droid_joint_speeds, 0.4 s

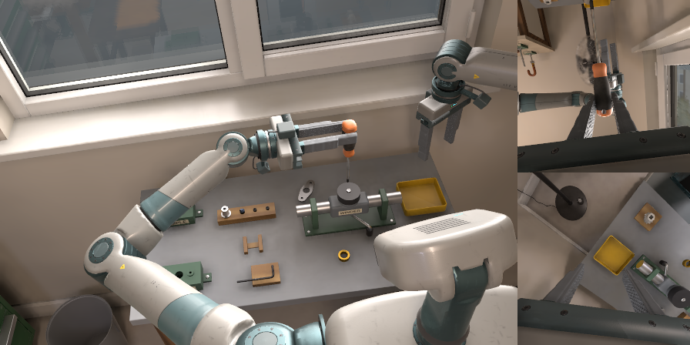R joints 106 37 -102 94 -78 87 -155, 642 -216 182, 0 -1 -100, -50 87 0, 80. L joints 70 48 -64 112 138 -31 -53, 584 17 332, 8 -99 -6, 100 8 -1, 32. Torso joints 624. Base. Camera -235 191 1151, 67 3 -74, -8 -99 -11

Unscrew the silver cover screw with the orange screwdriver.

[0.00, 0.00, 0.00, 0.00, 0.00, 0.00, 0.00, 0.38, -0.07, -0.01, 0.02, 0.00, 0.01, 0.01, -0.04, 1.00, 0.000, 0.000, 0.000, 0.000]
